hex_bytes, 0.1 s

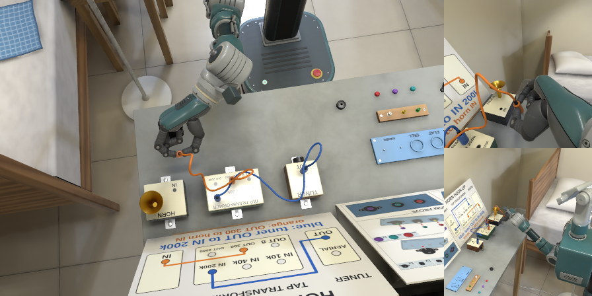R -119 744 198, -7 70 -71, -97 -23 -13, 3, tips 18 34 106, 18 58 108, 7 45 63, -10 42 56, -22 42 51. Camera 835, -3 96 28, 100 3 0

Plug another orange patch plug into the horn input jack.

82A81E81B7DD884900FF07FF7ED80D7FC813816800800800800800800800800800
